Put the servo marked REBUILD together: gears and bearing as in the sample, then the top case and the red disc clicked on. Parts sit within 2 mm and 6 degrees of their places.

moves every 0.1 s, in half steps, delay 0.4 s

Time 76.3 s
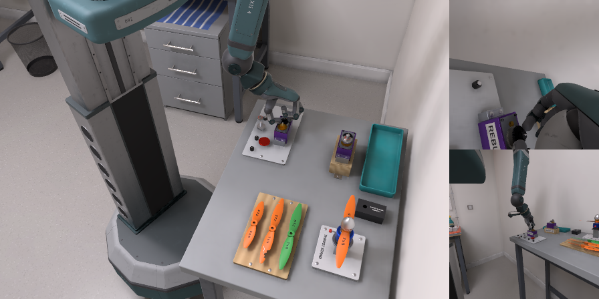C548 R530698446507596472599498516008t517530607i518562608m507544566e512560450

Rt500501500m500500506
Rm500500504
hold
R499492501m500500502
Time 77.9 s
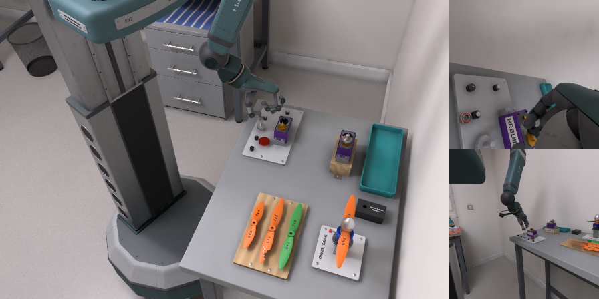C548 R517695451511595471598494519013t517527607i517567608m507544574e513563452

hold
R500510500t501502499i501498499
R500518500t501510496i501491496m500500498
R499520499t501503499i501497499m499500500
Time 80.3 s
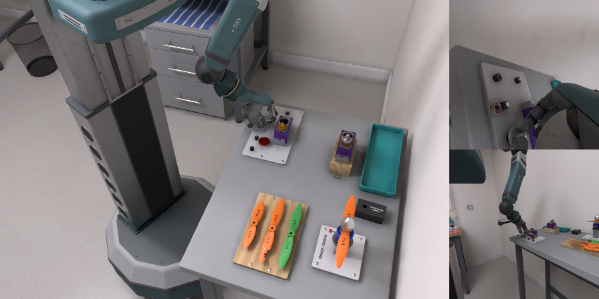C548 R515706452512595471598493519000t517535606i519556607m506544574e514575452

R500478500m500500497
R500470500m500500497
R507454496500502500500t500505498m500500497
R518444487500504500500
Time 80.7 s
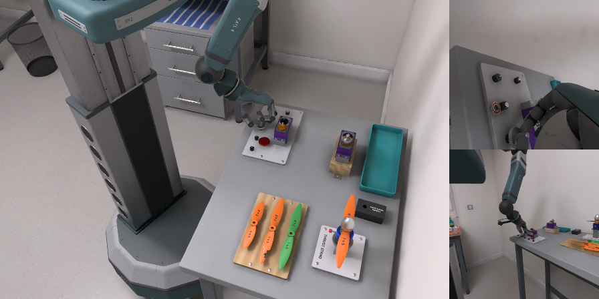C548 R515705452512595471598493519000t518536605i519554607m507544569e514574452

R535452473500506500500i500495498m500500497
R548468464500508500500
R548482464500508500500
R540492469500506500500m500501499
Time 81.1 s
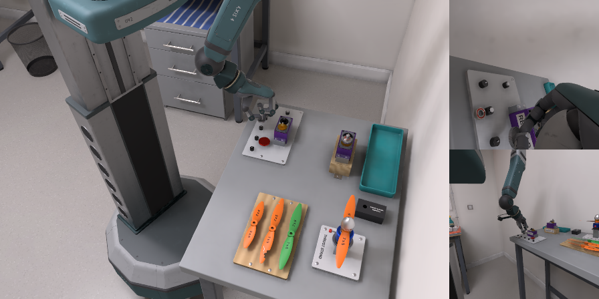C548 R517696451512595471598493518000t518536605i519554607m507544566e513564452

R529500479500504500500
R521502484
R512502489499502499500
hold
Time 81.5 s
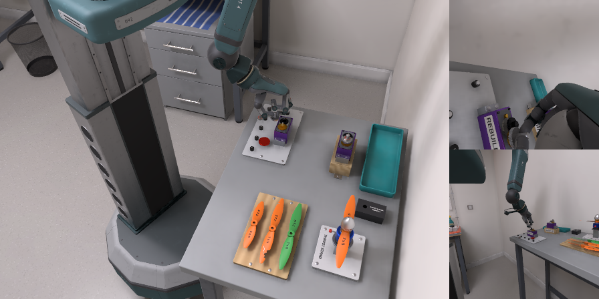C548 R525692445510595471599493514000t518536605i519554607m507544564e511557449

R500500500
R500498500500500500500
R500500500
R499502501
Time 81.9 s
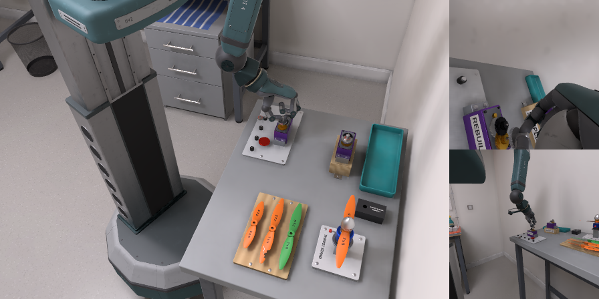C548 R529692442510595470599493512000t518536605i519554607m507545563e510556447

R500506503
R501506501
R500506500
R500506500
R500506500
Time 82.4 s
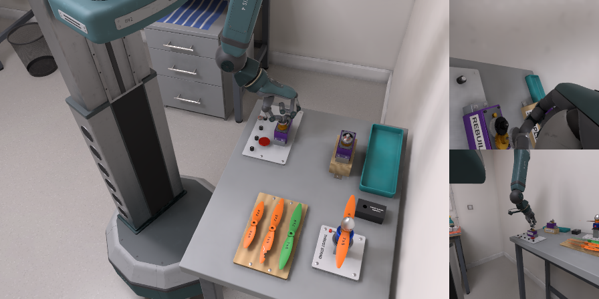C548 R529692442510595470599493512000t518536605i519554607m507545563e511557447

hold
hold
hold
R500504500
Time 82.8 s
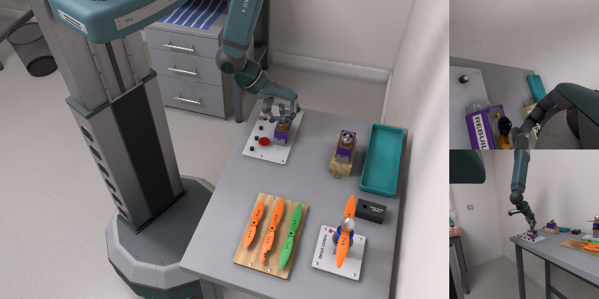C548 R529693442510595470599493512000t518536605i519554607m507545563e511558447

R500508500
hold
R500502500
hold
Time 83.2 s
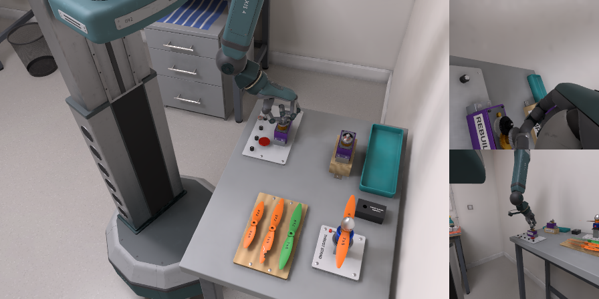C548 R529694442510595470599493512000t518536605i519554607m507545563e511558447

hold
Rt500502499i500497498
Rt500499500i500499500
Rt500498500i500502500
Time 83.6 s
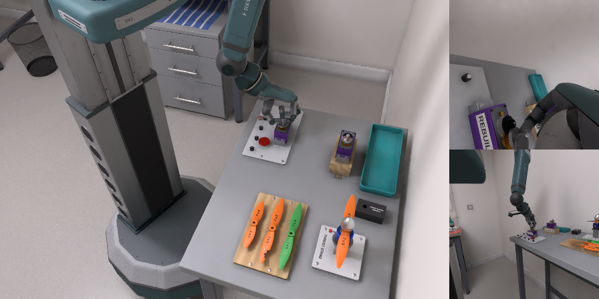C548 R529695442510595470599493512000t518536605i519554607m507545563e511559447

Rt500496500i499505500
Rt499490500i498513500m500499503
Rt498479504i497525500m500500506
Rt498480512i497529514m500498507
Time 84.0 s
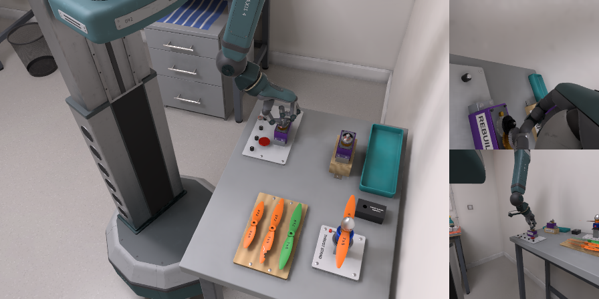C548 R529695442510595470599493512000t517535606i519554607m507545563e511559447

Rt499475517i498534517m500499507
Rt502471513i500525514m500500505
Rm500501504
Rt500487500i501506499
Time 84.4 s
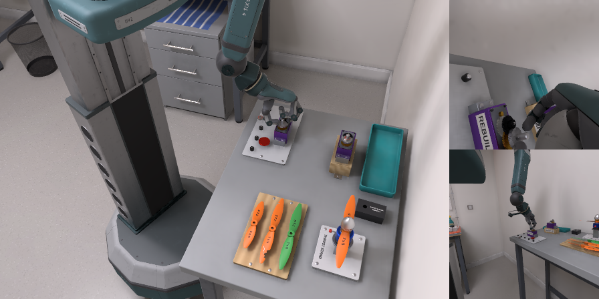C548 R529695442510595470599493512022t516521608i517572608m507544567e511559447

Rt498496499i500503499
hold
hold
hold
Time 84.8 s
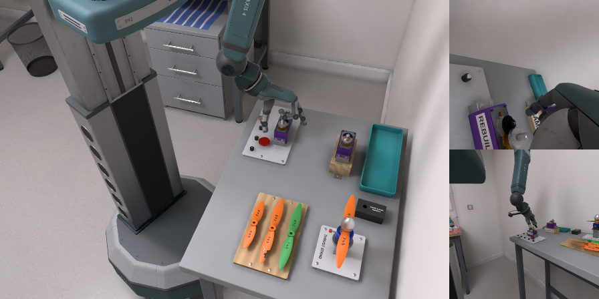C548 R529695442510595470599493512066t517492624i515602625m507543573e511559447

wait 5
R497494503
R493486507501500501500
R485484513507504502500
R475490523511508503500
R465498530517512504500
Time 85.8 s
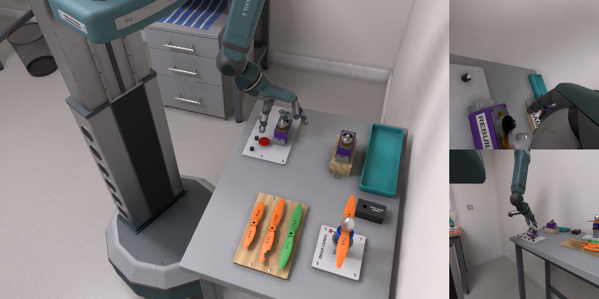C548 R529695442510595470599493512071t515488623i515605624m507544574e511559447

R459500535521516505500
R456500538525520507500
R456500540527522505500
R456502540527524505500
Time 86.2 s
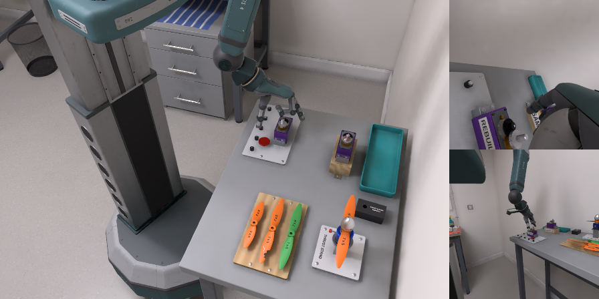C548 R526693445509596474599494509071t515488623i515605624m507544574e511556448

R454502539528526504500
R454504539527526503500
R454506539525524501500
R456512540523520501500
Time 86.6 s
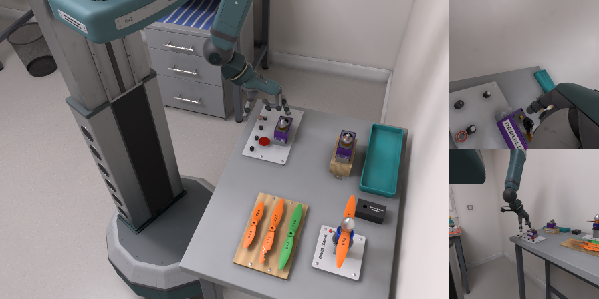C548 R517693453503599490600497495071t515488623i515605624m507544574e511556452

R462516535518516499500
R469524528514512501500
R479530519511508501500
R490526509506506500500
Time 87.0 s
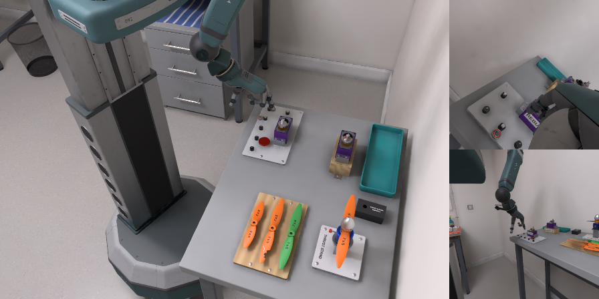C548 R508694462500600509597502477071t515488623i515605624m507544574e513560456

hold
hold
R499500501
hold
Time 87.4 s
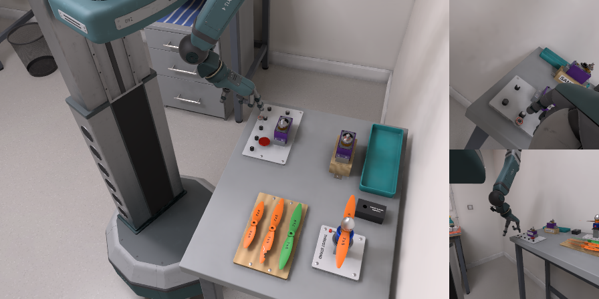C548 R501699469502598520594505467071t515488623i515605624m507544574e515570461

R500500500500500500500
hold
hold
hold
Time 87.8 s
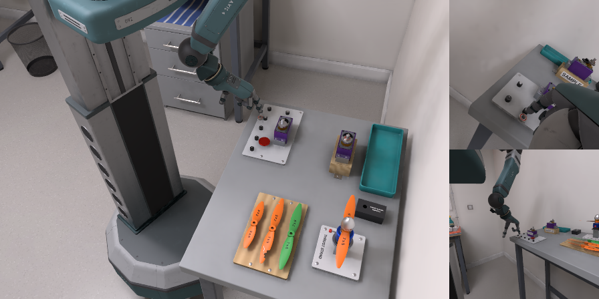C548 R501700469502598521594505467071t515488623i515605624m507544574e515571461

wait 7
R500510500
R500520500
R500522500
R503516500
R500512500
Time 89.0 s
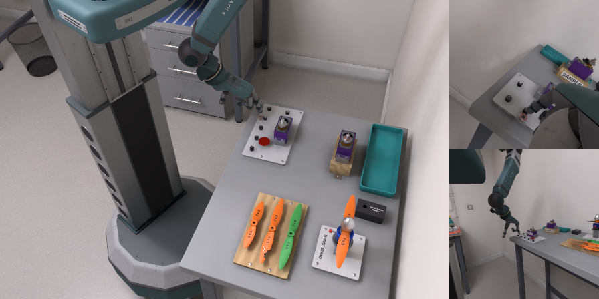C548 R501700469502598521594505467071t515488623i515605624m507544574e515571461

R499510499
R499506493500502500500
R499502487500504500500
R498502486500506500500
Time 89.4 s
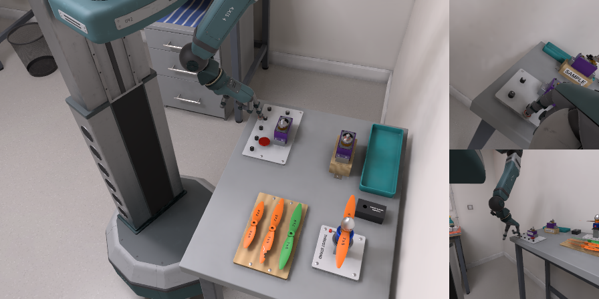C548 R501704469502598521594505467071t515488623i515605624m507544574e515575462

R498502486500506500500
hold
R499500496
R499494499
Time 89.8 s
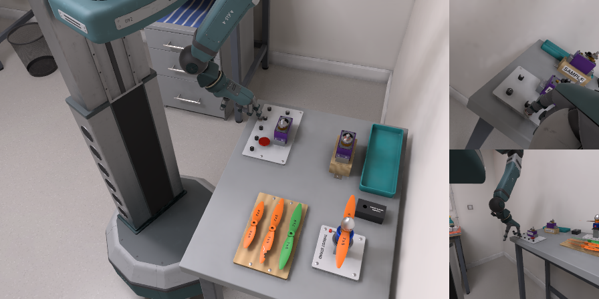C548 R501705467502598520594505465071t515488623i516606624m507544574e515576460

R500486500
R500480500
R500476500
hold
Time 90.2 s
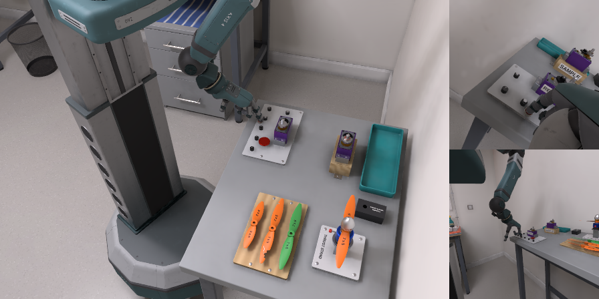C548 R500705466503598520593505463072t515488623i516606624m507544574e515576458

R500494500
hold
hold
hold
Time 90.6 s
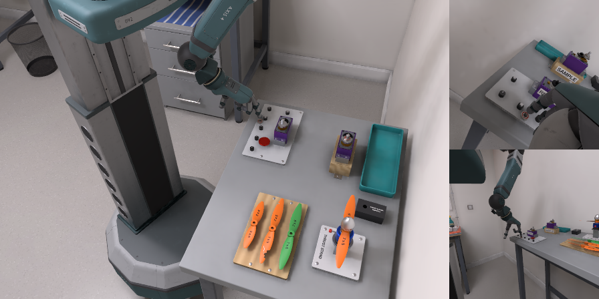C548 R500701466503598520593505463071t515488623i515606624m507544574e515573458

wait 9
R507496496501502499500t500515501i500484500
R515492492500504497500t500516500i500482498
R522494488500506494500t500515498i500484495
R526498484502508493500t500510492i501486483
R531500483502510490500t500512485i500488486
R531502483502510490500t501510485i501490489
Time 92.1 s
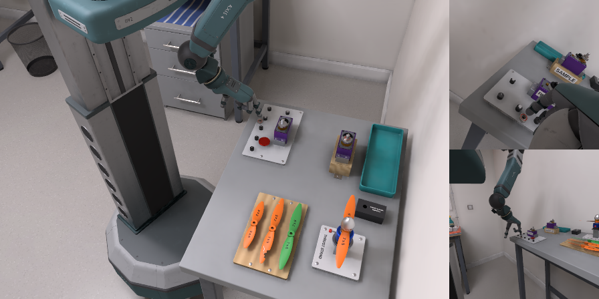C548 R502700465504598520592504462054t515499624i515592624m507544574e515571457

R526506484502508490500t501511489i501490497
R525512486502508490500t501511495i501489499
R517518489502506493500t501510498i501495500
R512522492502504496500t500508500i500498500
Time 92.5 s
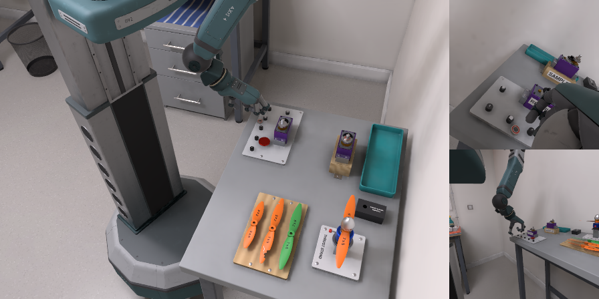C548 R508700462511597521590500456031t516514611i516576608m507544574e514571454

R504516496500502497500t500503499i501495498m500500499
Rt500498500i500497500m499500500
Rt501500500i500498500
Rt500501500i500499501
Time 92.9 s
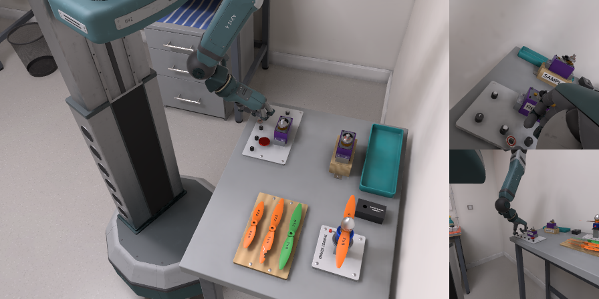C548 R512703460517596522588496452015t517525606i517568608m507544574e514575452

R500500500t501510497i502491496m500500498
R508506503500498500500t500502499i500498499m501500500
R515512508500496500500t500501501i499502501m500500501
R512518508
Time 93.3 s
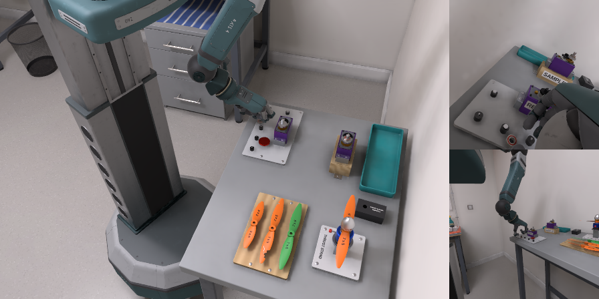C548 R512704460518596522588495452013t517526607i518565607m506544574e514576452

R506522503t500499501
R501522499
R499516499
R500510500
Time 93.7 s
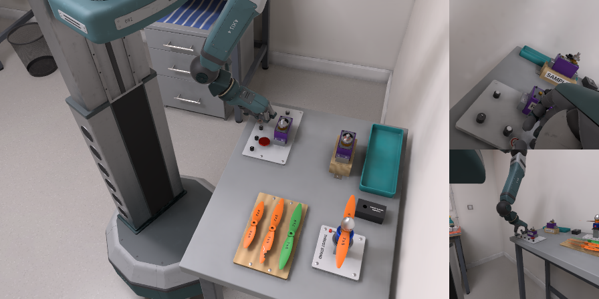C548 R514706461517596522588495453009t518529606i518563607m506544574e514577453

hold
R500500500
hold
Rt500505500i501495500
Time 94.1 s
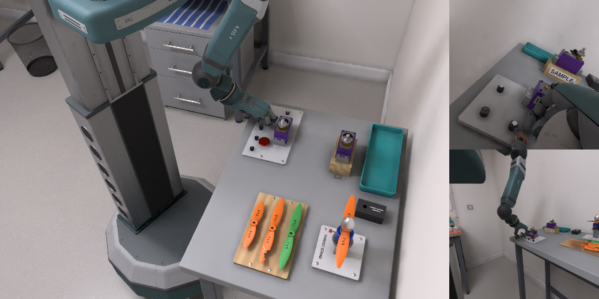C548 R515710461517596522588495453010t518529606i517565608m506544574e514581454

hold
Ri501495500
Ri500494500
Rt500501500i500495500
Rt500498499i500498499
Rt501501498i501497497m500500498
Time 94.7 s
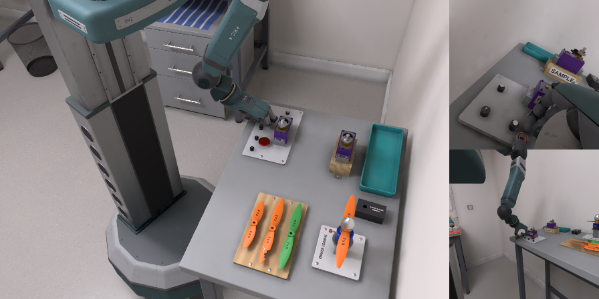C548 R515710461517596522588495453005t518533607i518561608m506544574e514581454

Rt501504497i501496496m500500497
hold
R500494500t500506498i501494498m500500497
R500486500m500500497
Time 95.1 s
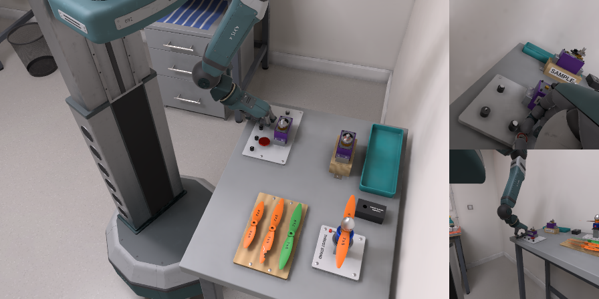C548 R515710461517596522588495453004t517532607i518559609m506544574e514581454

R500478500m500500497
R501470499t500505497i501494497m500500497
R502456496
R508440490500502500500m500500497
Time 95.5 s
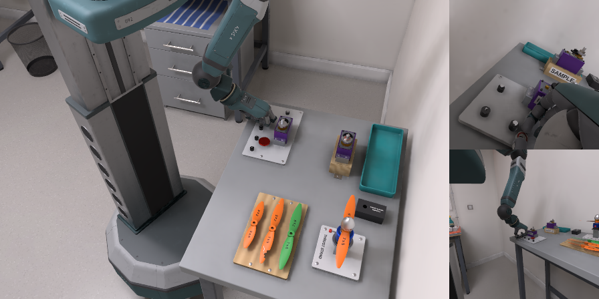C548 R515709461517596522588495453004t518533606i518559608m506544571e514580454

R519432477500506500500
R533434462500510500500m500500497
R543456450500514500500
R545480445500514500500m500501498
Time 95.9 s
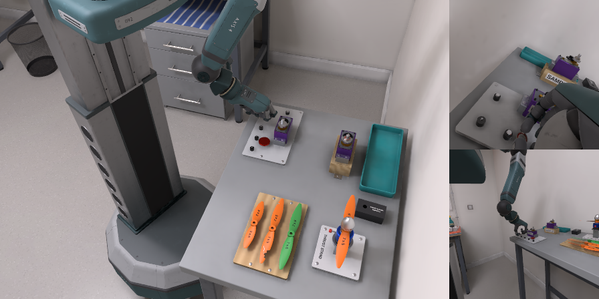C548 R515703460517596522588495453003t518533607i518559608m506544568e514574453

R539494451500512500500
R530500462500508500500
R523500471500506500500
R517502480500504500500
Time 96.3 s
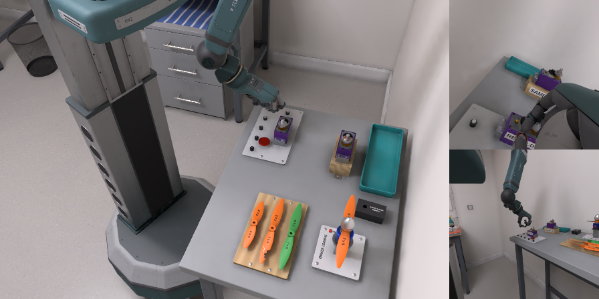C548 R522690452519596521584495447003t518533607i518559608m506544564e511557447

R508502488
hold
hold
hold
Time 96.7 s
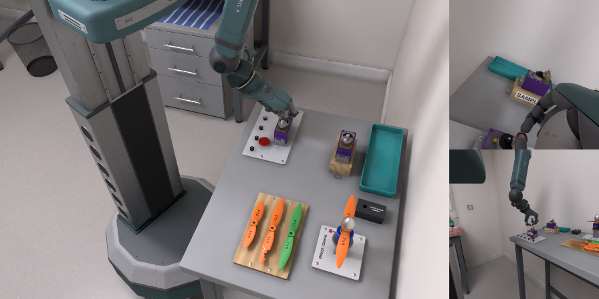C548 R528690445520596520581495442004t518533607i518559608m506545563e509556443

R499502499
R499504499
R499506499
R499506499500500500500
R499508499
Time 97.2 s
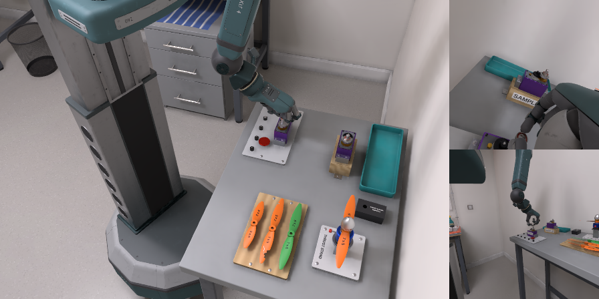C548 R529691444520596520581495441004t518533607i518559608m506545563e509556443

R500508500
R500506500
hold
hold
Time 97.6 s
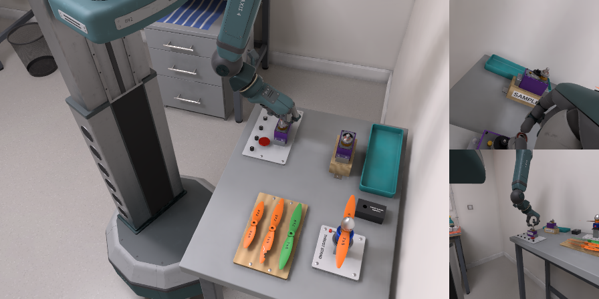C548 R529692443520596519581495441004t518533607i518559608m506545563e509557442

R500502500t499502499i500497499
R500500500t499500500i500499500
Rt500498500i500502500
hold
R500496500
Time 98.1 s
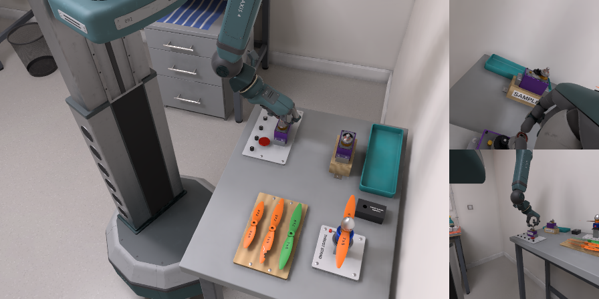C548 R529692443520596519581495441004t518533606i518559608m506545563e509557442

R500490500t500501500i500502500m500499504
Rt500501500m500499507
R500496500m500498507
Rm500500506
Rm500500504
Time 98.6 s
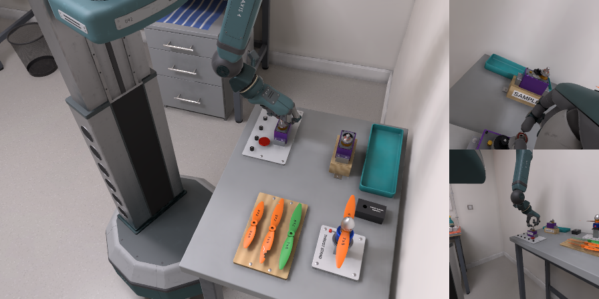C548 R529692443520596519581495441007t518531606i518561608m506545563e509557442

Rt499504500i500496500m500501503
Rt500506497i501494497m500500501
Rt500504500i500496500m500500501
Rt501506497i501494497m500500499
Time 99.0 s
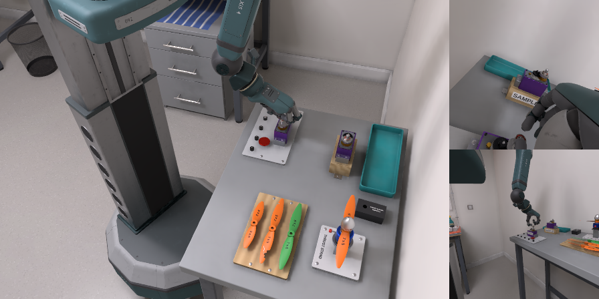C548 R529691443520596519581495441006t518532606i518562608m506543572e509556442

Rt500500501i500501501m500500501
Rt500502499i501495498m500500499
Rt499497502i499502502m500500501
Ri499502501
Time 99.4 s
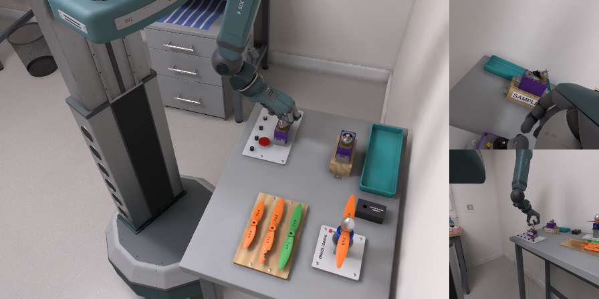C548 R529691443520596519581495441000t518536605i519557607m506543573e509556442

hold
hold
R499506499
R499514499
R500516500
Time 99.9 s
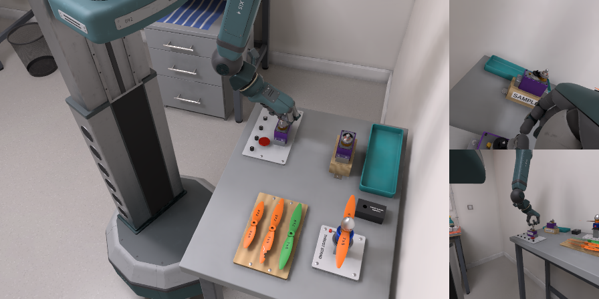C548 R529691443520596519581495441000t518536606i519557608m506543574e509556442

R499518501
R500522500
R500526500
R500530500i499502502
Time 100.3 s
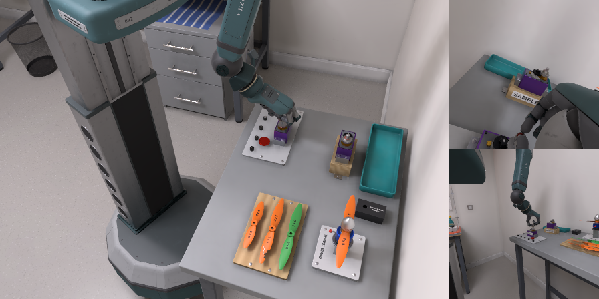C548 R529692443520596519581495441000t518537605i518558607m506543574e509558442

R500534500t500502501i500499501m500500499
R500540500t501505500i501495500m500500497
R501538501t501509499i501491498
R500524503i501491498m500500497
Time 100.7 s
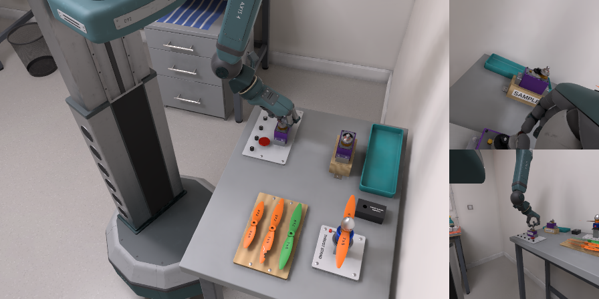C548 R529693443521596519581494441000t518537603i519557605m506543574e510559442

R500514503t501505503i501493500m500500497
R500512503t501504503i501492499m500500497
Rm500500497
Rt501504502i501492497m500500497
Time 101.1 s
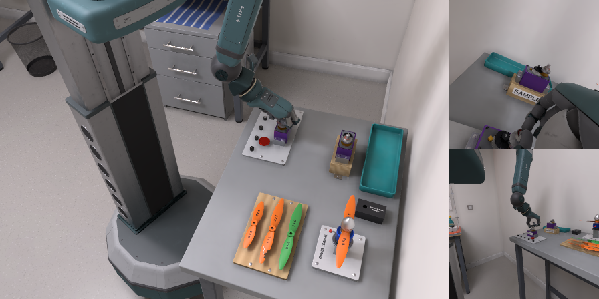C548 R529695443521596519581494441000t518541599i519556603m506543572e510561442

Rt501501503i501494498m500500497
Rt501499504i501495499m500500497
Rt500497505i500497500m500500497
Rt500495506i500499501m500501498
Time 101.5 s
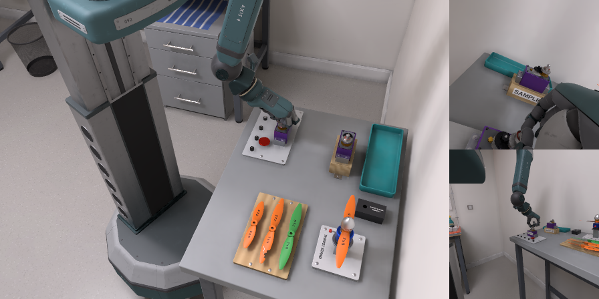C548 R529694443521596519581494441000t518544599i519555605m506543568e510560442

Rm500501500
R500512500t500495505
R500506500t500493506i500501501m500500504
R500500503t500491506i499504501
